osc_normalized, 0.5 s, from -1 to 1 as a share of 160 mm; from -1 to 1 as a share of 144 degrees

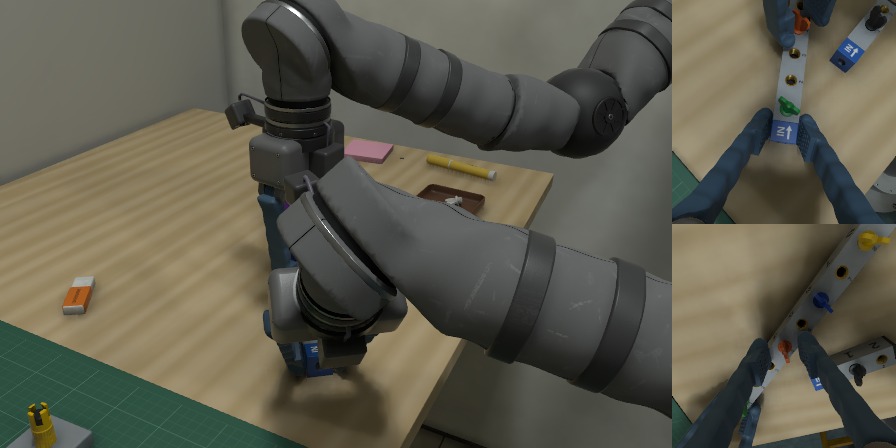R 629 -86 844, 0 0 -100, -69 -72 0, 29. L 624 24 820, 2 -59 -81, -100 -4 0, 24. Camera 686 507 1207, -14 -88 -46, -99 15 1

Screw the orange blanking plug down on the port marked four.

[0.000, -0.001, -0.001, 0.000, 0.000, 0.244, 0.53, 0.000, 0.000, 0.000, 0.000, 0.000, 0.000, 1.00]
